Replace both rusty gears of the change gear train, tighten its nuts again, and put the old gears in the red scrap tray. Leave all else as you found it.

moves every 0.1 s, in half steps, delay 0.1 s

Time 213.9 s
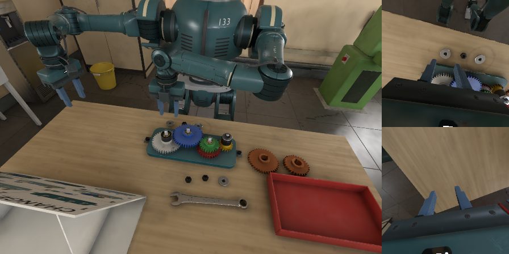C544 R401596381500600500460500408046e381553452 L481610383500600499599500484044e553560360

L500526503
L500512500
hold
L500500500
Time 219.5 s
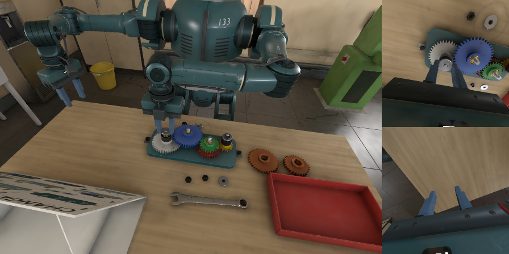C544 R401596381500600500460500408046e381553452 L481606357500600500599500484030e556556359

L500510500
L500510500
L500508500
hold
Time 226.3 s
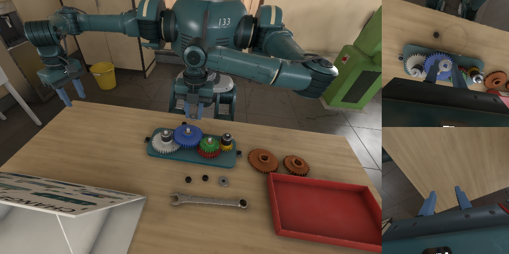C544 R401596381500600500460500408046e381553452 L501599365500600500599500484030e575554357

L486520471
L495524489
L500518497
hold
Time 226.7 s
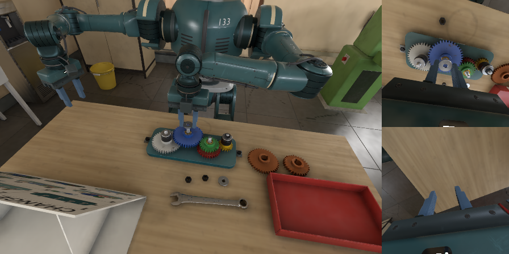C544 R401596381500600500460500408046e381553452 L499602360500600500599500484030e574556357

hold
hold
L499502502
L499506502
L499510502
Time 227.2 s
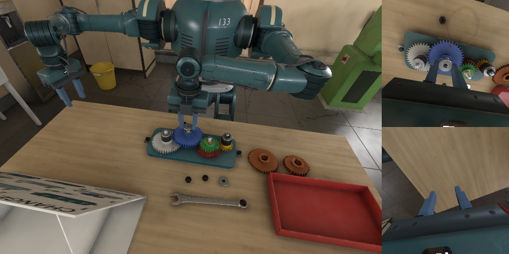C544 R401596381500600500460500408046e381553452 L499603360500600500599500484030e574556357

L500512500
L500512500
L500512500
L500510500
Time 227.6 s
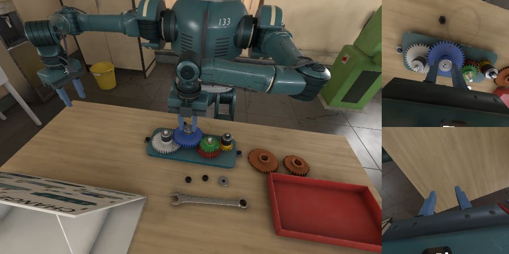C544 R401596381500600500460500408046e381553452 L499606360500600500599500484030e574557357

L500510500
L500510500
L500512500
hold
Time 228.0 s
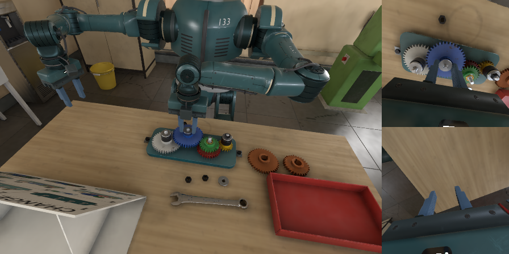C544 R401596381500600500460500408046e381553452 L499608360500600500599500484030e574558357

L500504500
hold
hold
L500500500
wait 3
L500500500500500500515
L500502500500500500514
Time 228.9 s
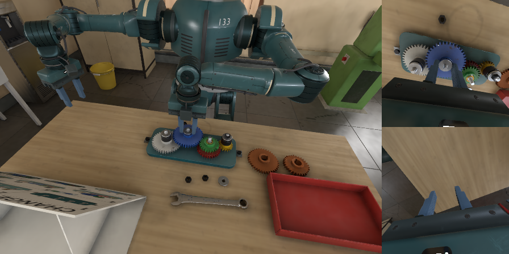C544 R401596381500600500460500408046e381553452 L499608360500600500599500484030e574559357

L500504500
hold
L500492500
L500472500
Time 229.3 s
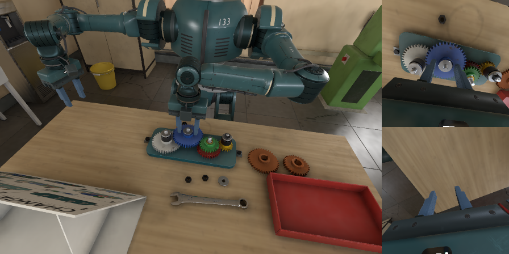C544 R401596381500600500460500408046e381553452 L499609360500600500599500484044e574559357

L502454497
L510446485
L522456469
L536484449
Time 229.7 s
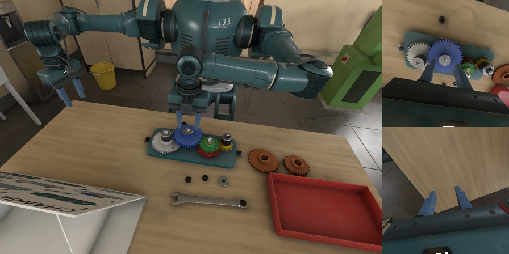C544 R401596381500600500460500408046e381553452 L499601359500600500599500484044e575555357

L551508431
L563520417
L569524409
L567526408
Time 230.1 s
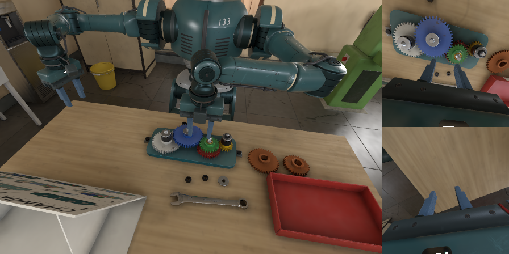C544 R401596381500600500460500408046e381553452 L509600345500600500599500484044e583555358

L562524414
L554526426500500500500
L542534444
L526546467
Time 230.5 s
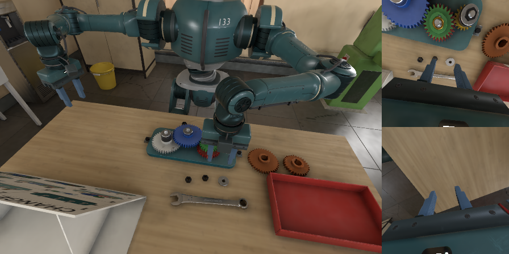C544 R401596381500600500460500408046e381553452 L522605327500600500599500484044e590557359

L511550484
L503540495
L500526500
hold
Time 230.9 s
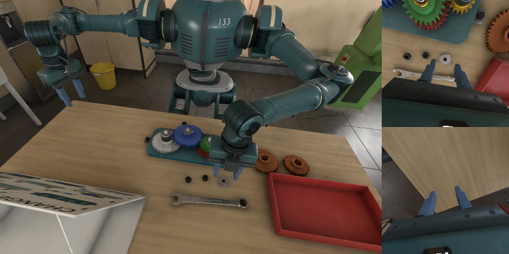C544 R401596381500600500460500408046e381553452 L526615322500600500599500484044e591561360

hold
L498500499
hold
L500500500
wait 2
L500516500
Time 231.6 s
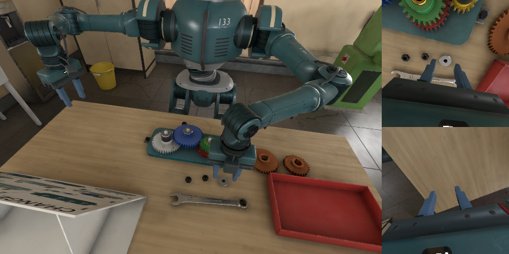C544 R401596381500600500460500408046e381553452 L526616322500600500599500484044e591562360

L502532501
L502534501
L500524500
hold
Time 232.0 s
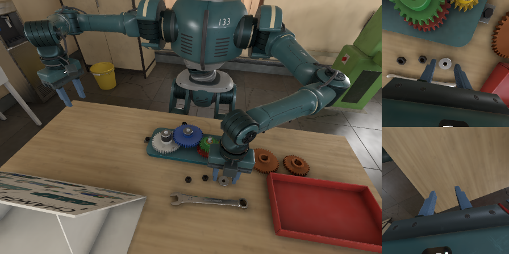C544 R401596381500600500460500408046e381553452 L526621322500600500599500484044e591564360

L500504500
hold
L500500500500500500480
hold
hold
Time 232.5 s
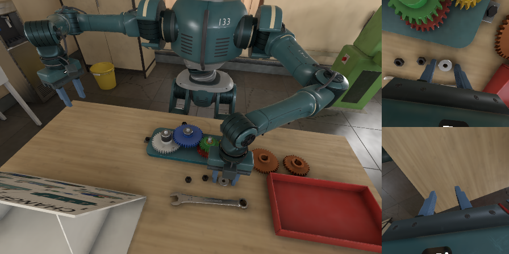C544 R401596381500600500460500408046e381553452 L526623322500600500599500484039e591565360

hold
hold
hold
L500492500500500500492
L500478500
